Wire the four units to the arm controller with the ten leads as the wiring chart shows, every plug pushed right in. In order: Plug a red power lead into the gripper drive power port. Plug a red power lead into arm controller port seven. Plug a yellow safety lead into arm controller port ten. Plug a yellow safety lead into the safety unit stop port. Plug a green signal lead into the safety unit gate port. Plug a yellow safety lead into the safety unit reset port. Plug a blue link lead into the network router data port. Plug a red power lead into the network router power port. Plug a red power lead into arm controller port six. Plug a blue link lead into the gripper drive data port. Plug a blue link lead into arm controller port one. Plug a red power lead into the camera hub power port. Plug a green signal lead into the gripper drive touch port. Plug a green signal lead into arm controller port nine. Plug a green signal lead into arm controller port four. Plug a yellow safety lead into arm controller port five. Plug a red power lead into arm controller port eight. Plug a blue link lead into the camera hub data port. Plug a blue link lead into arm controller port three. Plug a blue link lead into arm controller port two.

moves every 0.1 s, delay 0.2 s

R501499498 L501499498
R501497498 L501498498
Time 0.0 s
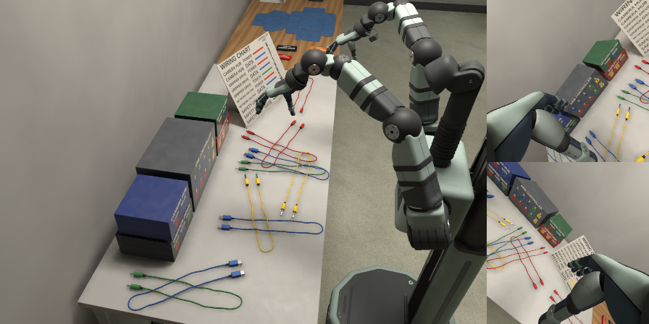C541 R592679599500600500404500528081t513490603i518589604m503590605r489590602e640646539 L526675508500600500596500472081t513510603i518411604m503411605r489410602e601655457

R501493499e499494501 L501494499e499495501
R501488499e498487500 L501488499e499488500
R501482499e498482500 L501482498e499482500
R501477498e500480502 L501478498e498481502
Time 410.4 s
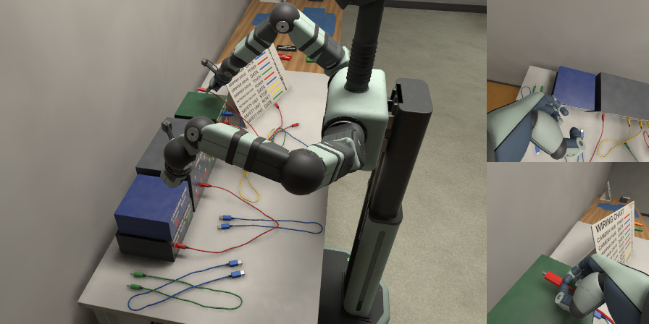C541 R464716604437577493520524595000t514530591i516544592m506537552r492536547e533624557 L461683452528553580570432520016t514480590i514441591m505463562r492466555e531640399

R502499502
R502499503
hold
R501500501
hold
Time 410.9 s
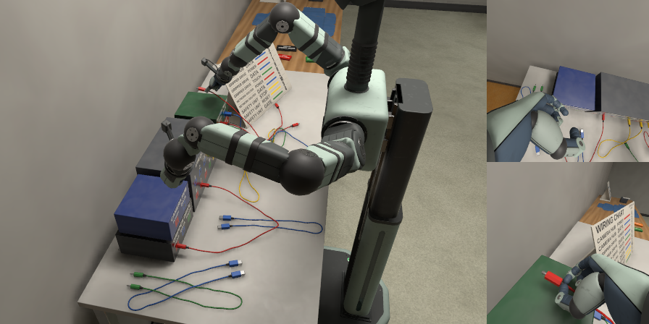C541 R464715605437577493520524595000t514530591i516544592m506537552r492536547e533624557 L461683452528553580570432520016t514480590i514441591m505463562r492466555e531640399

hold
B499502500
B497507500
B493514500
B489522500
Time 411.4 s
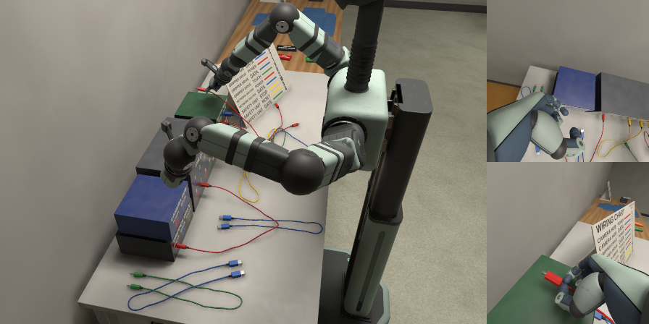C541 R464716605437577493520524595000t514530591i516544592m506537552r492536547e533624557 L461683451529553580570432520016t514480590i514441591m505463562r492466555e531640398

B485530500
B482537500
B480542500
B477547500
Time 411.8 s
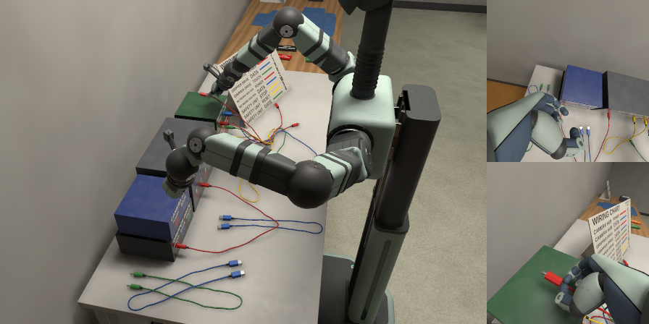C541 R467716593437577493520525595000t514530591i516544592m506537552r492536547e536624547 L464682440528553580570432520016t514480590i514441591m505463562r492466555e534640388

B475552500
B474555500
B472557501
B471559501
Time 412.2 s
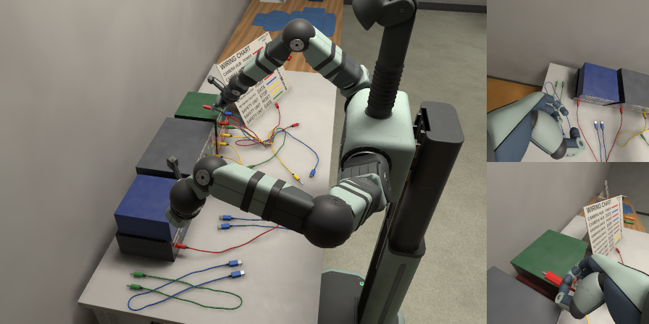C541 R473716569437577493520524595000t514530591i516544592m506537552r492536547e541624525 L470683416529553580570432520016t514480590i514441591m505463562r492466555e539640366

B471559500
B471560500
B472558500
B473555500
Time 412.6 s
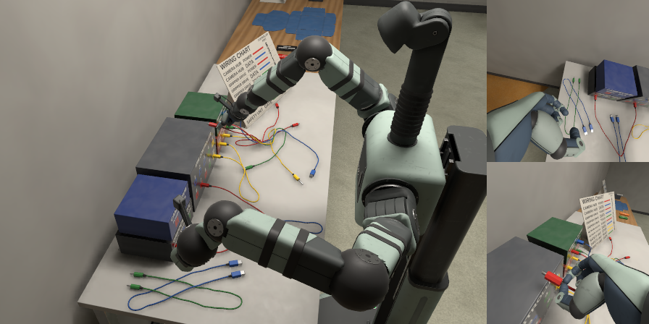C541 R480715540437577493520524595000t514530591i516544592m506537552r492536547e548624496 L477683387528553580570432520016t514480590i514441591m505463562r492466555e546640338

B475551500
B477547500
B480542500
B483536500
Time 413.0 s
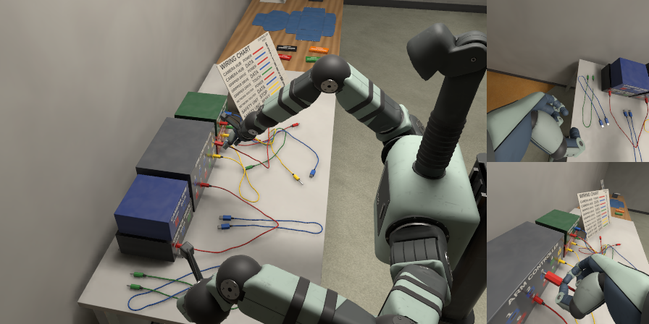C541 R486715514437577493520524595000t514530591i516544592m506537552r492536547e555624470 L483683360528553580570432520016t514480590i514441591m505463562r492466555e553640311

B486529500
B489522500
B493515500
B496508500
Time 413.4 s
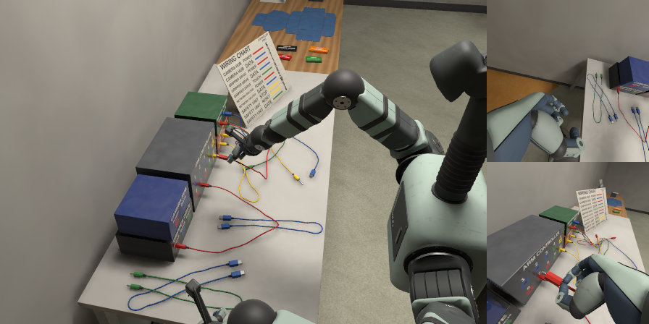C541 R490715498437577493520524595000t514530591i516544592m506537552r492536547e559625452 L487683344528553580570432520016t514480590i514441591m505463562r492466555e557640293

hold
hold
hold
hold
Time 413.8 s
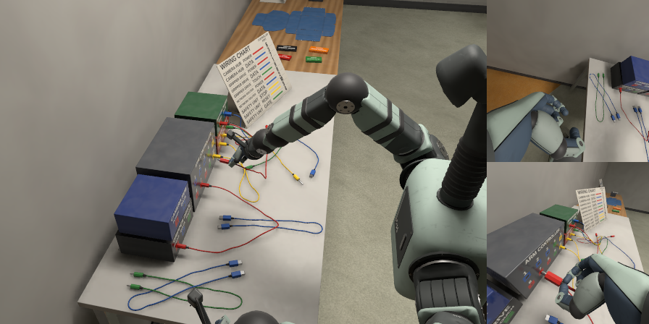C541 R491716495437577493520524595000t514530591i516544592m506537552r492536547e560625448 L488683342528553580570432520016t514480590i514441591m505463562r492466555e558640289

hold
hold
hold
hold
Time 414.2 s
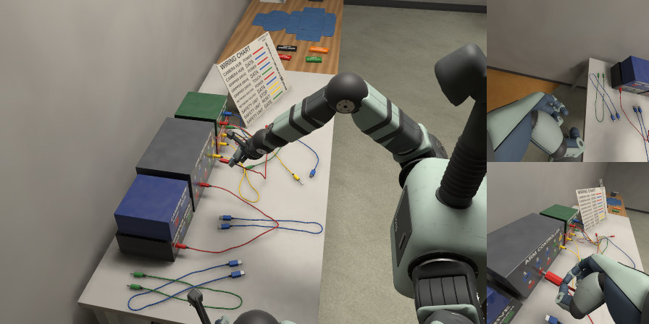C541 R491716495437577493520524595000t514530591i516544592m506537552r492536547e560624447 L488683341528553580570432520016t514480590i514441591m505463562r492466555e558640289

R501501501
R500505501
R499512502
R497524504
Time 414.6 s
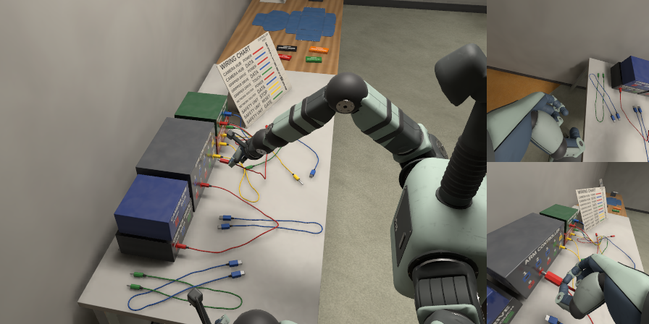C541 R491716495437577493520524595000t514530591i516544592m506537552r492536547e560625447 L488683342528553580570432520016t514480590i514441591m505463562r492466555e558640289

R495534505
R494541506
R494544506
R494544506
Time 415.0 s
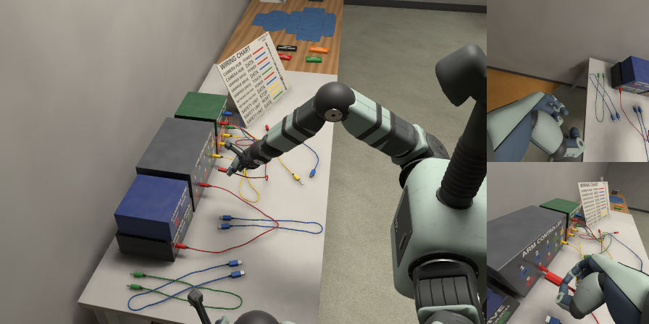C541 R488728496437577493520524595000t514530591i516544592m506537552r492536547e555632450 L488683341528553580570432520016t514480590i514441591m505463562r492466555e558640289

R494543506
R494541506500501500500
R493537506
R490528505
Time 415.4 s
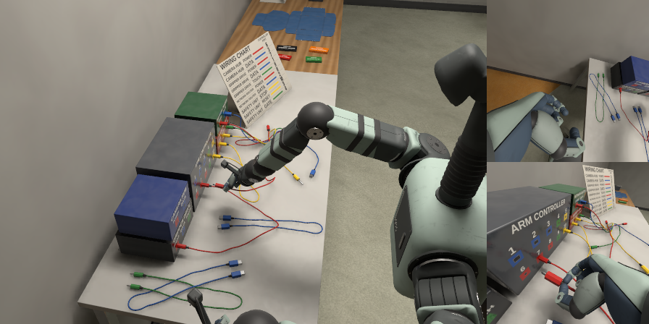C541 R485748499437578493520524595000t514530591i516544592m506537552r492536547e547648454 L488683341528553580570432520016t514480590i514441591m505463562r492466555e558640289

R487519505
R486510505
R486504504
R489502503
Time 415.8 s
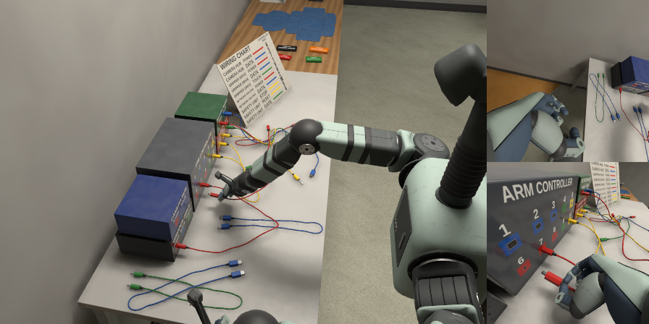C541 R479760501437578494520524595000t514530591i516544592m506537552r492536547e543662457 L488683341528553580570432520016t514480590i514441591m505463562r492466555e558640288

R494501502
hold
hold
R501498501
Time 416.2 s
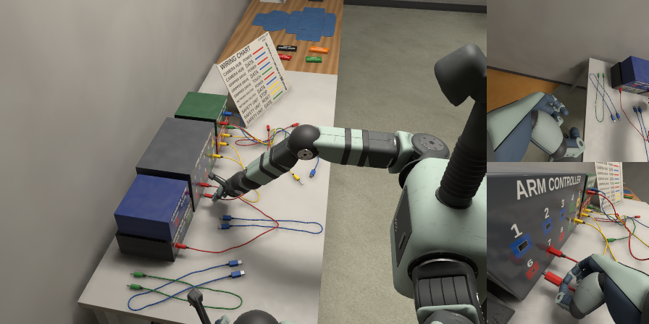C541 R475761502437578494520524595000t514530591i516544592m506537552r492536547e543667458 L488683341528553580570432520016t514480590i514441591m505463562r492466555e558640288

hold
hold
hold
hold
R499500500499500497500
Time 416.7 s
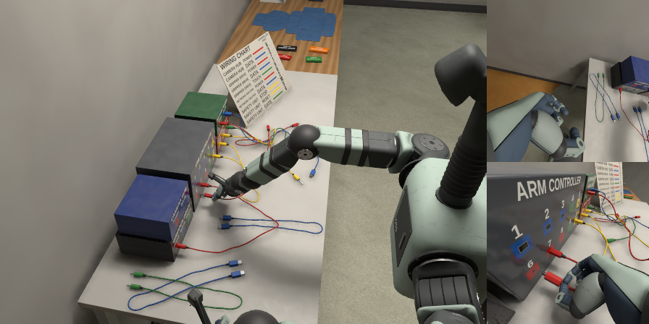C541 R475761502437578494520524595000t514530591i516544592m506537552r492536547e543667458 L488683341528553580570432520016t514480590i514441591m505463562r492466555e558640288

R497499500498501494500
R495499500498501492500
R494499501498500492500
R495499501499500495500
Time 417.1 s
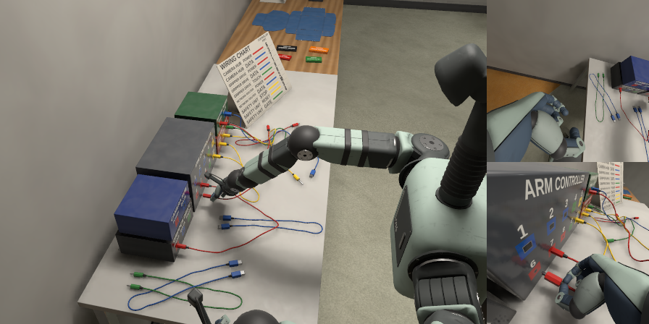C541 R473761502442581493523524594000t514530591i516544592m506537552r492536547e543668458 L488683341528553580570432520016t514480590i514441591m505463562r492466555e558640289

R495499502
R496500501
R497499502500500500500
hold
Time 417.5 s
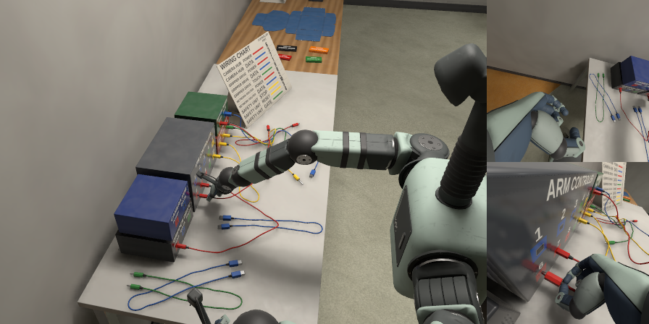C541 R471761502448585492524524594000t514530591i516544592m506537552r492536547e543672459 L488683341528553580570432520016t514480590i514441591m505463562r492466555e558640289

hold
hold
hold
hold
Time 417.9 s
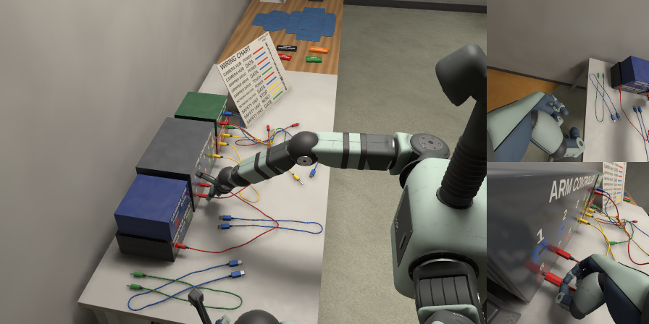C541 R470761502448585492524524594000t514530591i516544592m506537552r492536547e543673459 L488683341528553580570432520016t514480590i514441591m505463562r492466555e558640289

R497499500500500501500t502513493i503487491m500500501
R495498500500501502500t503519488i504482486r500500501
R493497501t504522485i505480483
R490497501
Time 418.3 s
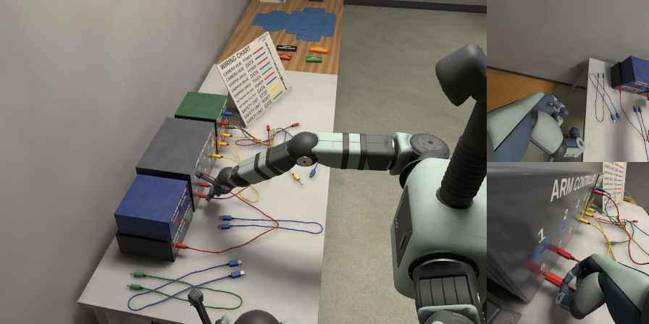C541 R470761502447585493525524594000t514530591i516544592m506537553r492536547e543674459 L488682341528553580570432520016t514480590i514441591m505463562r492466555e558640289

R489496502
R489496501i505479482m500500499r500501499
R491497501
hold
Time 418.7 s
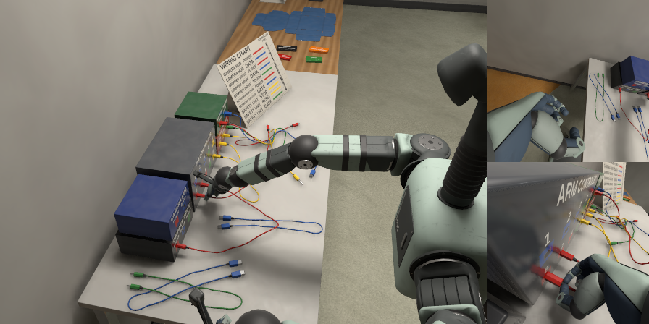C541 R468761502447585493526524594000t513530591i516544592m506537553r491536547e543677459 L489682341528553580570432520016t514480590i514441591m505463562r492466555e558640289

hold
hold
hold
hold
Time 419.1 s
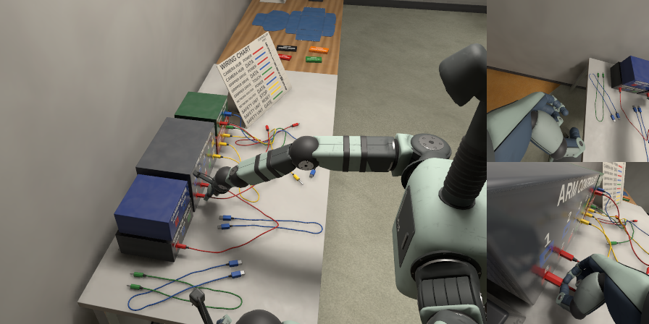C541 R468761502448585493526524594000t513530591i516544592m506537552r491537546e543678459 L489682341528553580570432520016t514480590i514441591m505463562r492466555e558640289

hold
hold
hold
R496498501
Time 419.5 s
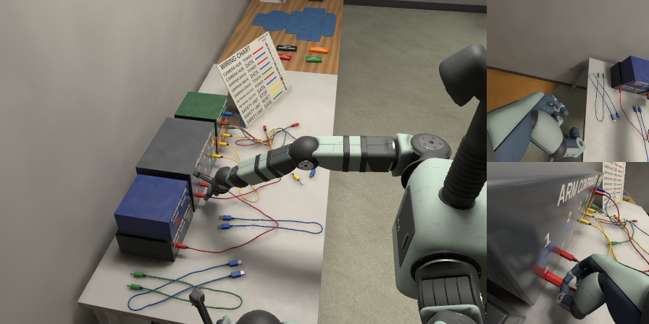C541 R468761502447585493526524594000t513530591i516544592m506537552r491537546e543678459 L489682341528553580570432520016t514480590i514441591m505463562r492466555e558640289

R501499501
R502500501t503515490i503486488m500500502r500499502
Rt501502497i500501496m500499505r500499504
Rt501492501i499512499m500499509r500498507
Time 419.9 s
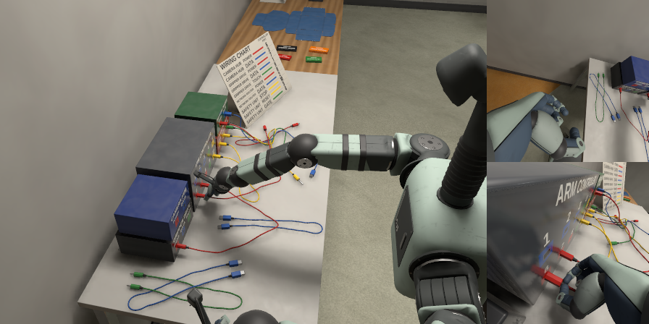C541 R468761503447584493525524594000t513530591i516544592m506537552r491537547e543676459 L488683341528553580570432520016t514480590i514441591m505463562r492466555e558640289

Rt500490501i498514500r500499505
Rt500488501i498513501r500499504
Rt500494500i499505500m499500502r500499503
Rt500499499
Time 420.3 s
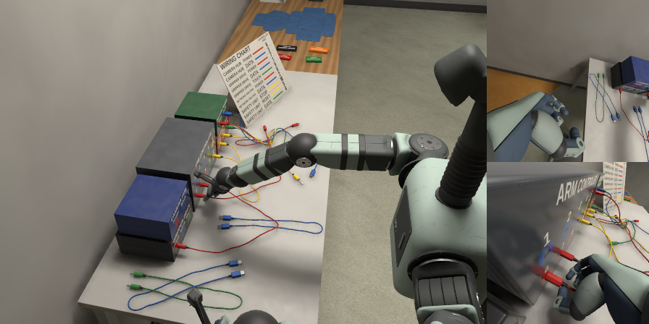C541 R468761503446584493525524594010t514523591i514556591m506536561r492535553e542675459 L488683341528553580570432520016t514480590i514441591m505463562r492466555e558640288

R502498500t500501500
R505495500 L501503503499498501500t500498500i501503500r500500499
R509490500 L501507506497495503500t500499500i500501500r500499500
R515483499e500475495 L501512510495491505500t500498500i500502500
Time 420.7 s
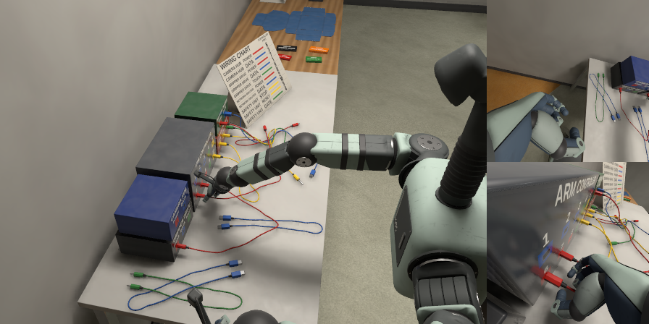C541 R469760503446584493525524594015t514520591i514559591m505536562r492534556e543673459 L488683342527553580570432521015t514480590i514441591m505463562r492466555e559640288

R519477499500499500500e503466494 L501516514493487506500t500500501i500499500r500500501
R520471499499497501500e506461497 L500519516492486507500t500501500
R519466500498495501500 L500521517492485507500i500499500
R517461500496492501500 L499522518492485507500
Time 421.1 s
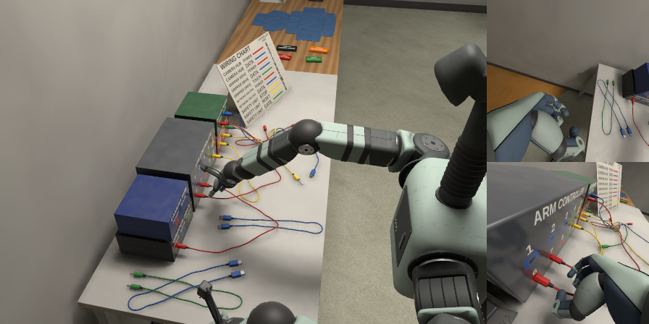C541 R476750502446584491523525594015t514520591i514559591m505536562r492534556e544658457 L487691347508562578570441540014t514479591i514442591m505463562r492466556e560643286

R515456500494489502500 L499522518492485507500
R517454500493487502500 L499522518491485507500
R520454500492486502500 L499522518491485506500
R523455499492485502500 L499523518491485505500
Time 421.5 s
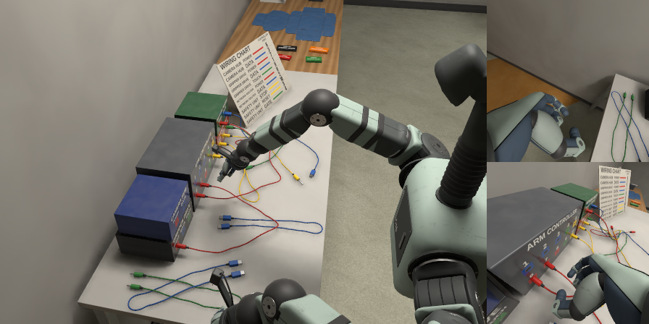C541 R482734501446581479510531595015t514520591i514559591m505536562r492534556e550642460 L485700353487570570565452559015t514480590i514441591m505463562r492466556e556641289

R525457498492485502500 L499523518490485505500
R528459498492485501500 L499522518490485505500
R530460498492485501500e535475515 L498522518491485505500
R530462498491484501500 L498522517491485505500
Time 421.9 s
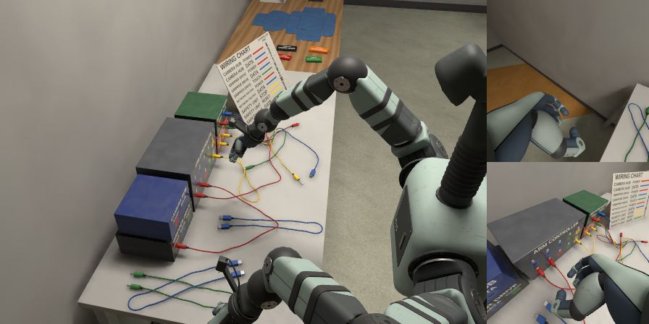C541 R492715499450576458488542590015t514520591i514559591m505536562r492534556e564623467 L483711361467578554552467579015t514480590i514441591m505463562r492466556e545633306

R531464497491484500500 L498522517490485505500
R531468497491484499500 L499522517490485504500e483511574
R529470497491484499500 L499522517490485504500e492513576
R527474498491484499500 L498520516490485504500e498518571
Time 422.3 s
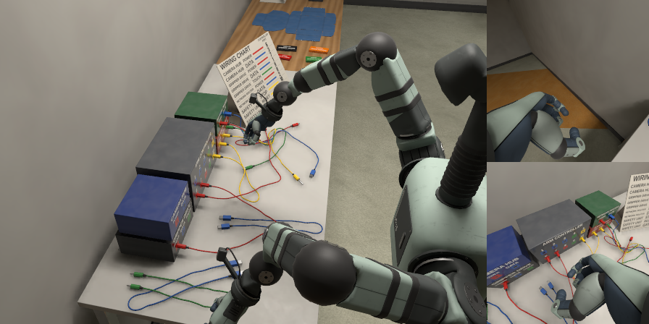C541 R508697497464567435465555576015t514520591i514559591m505536562r492534556e585612476 L481723369451582530531484594015t514480590i514441591m505463562r492466556e531634343

R524477497492484499500 L498518514491486503500e502523562
R519480497492485499500 L499514510493489502500e503521544
R515483497492486498500 L500509506496493501500e503516528
R511488496494489498500 L500504502498497501500e502508514
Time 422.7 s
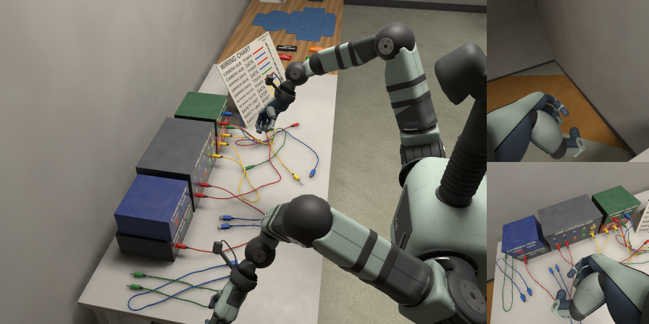C541 R518687496480559422450563560015t514520591i514559591m505536562r492534556e593611481 L480731374444582510513497599015t514480590i514441591m505463562r492466556e531640366

R507493497496493499500 L501501499
R503496498
hold
hold
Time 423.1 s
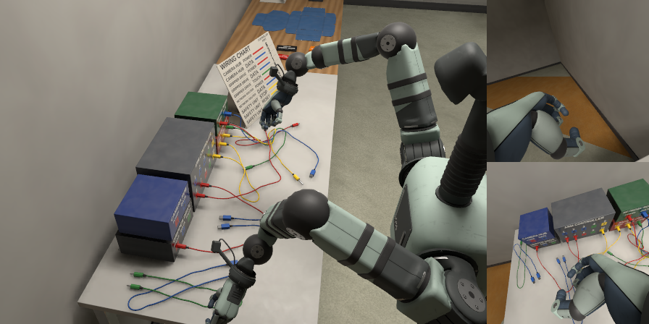C541 R522683495493553415444568547015t514520591i514559591m505536562r492534556e597613487 L480732375443582505509500600015t514480590i514441591m505463562r492466556e532644373

hold
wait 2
R501499496
hold
hold
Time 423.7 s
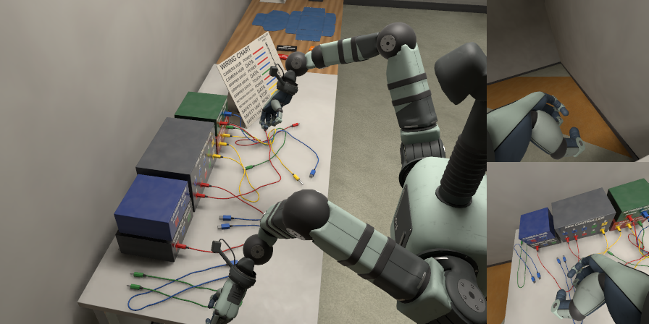C541 R522683495493552415444568547015t514520591i514559591m505536562r492534556e597613488 L480732375443582505509500600015t514480590i514441591m505463562r492466556e532644373

hold
hold
B500497500
B501491500
B502484500
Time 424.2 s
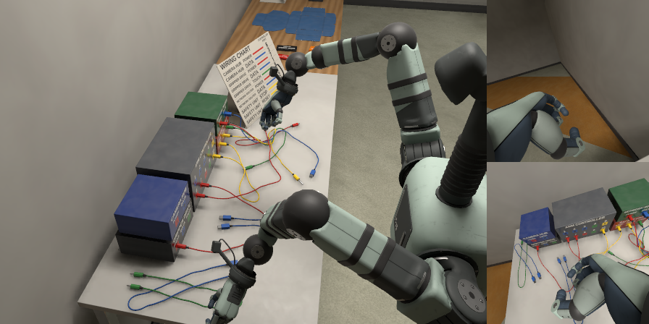C541 R522683494493552415444568547015t514520591i514559591m505536562r492534556e597613487 L480732375443582505509500600015t514480590i514441591m505463562r492466556e532644373

B502478500
B503471500
B504464499
B504459499
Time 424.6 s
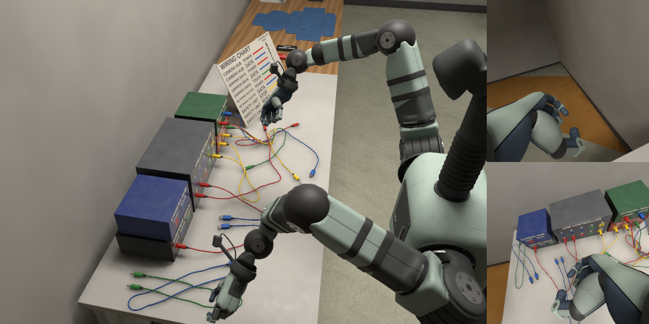C541 R522683502493553415444568547015t514520591i514559591m505536562r492534556e598613497 L481733383443582505509500600015t514480590i514441591m505463562r492466556e533644383

B504454500
B505449500
B506446499
B506444499
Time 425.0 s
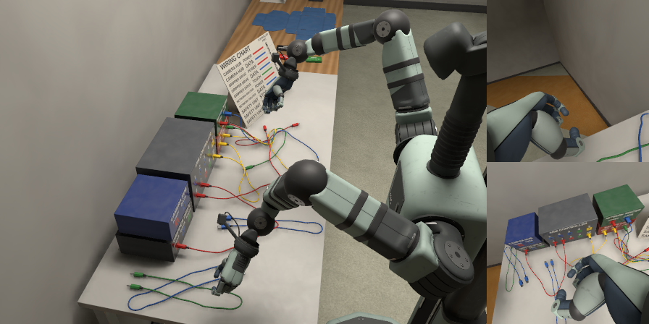C541 R525683521493553415444568547015t514520591i514559591m505536562r492534556e600613518 L483732402443582505509500600015t514480590i514441591m505463562r492466556e535644403

R501500499500499500500 B506441500
B506440500
B506440499
B506440499
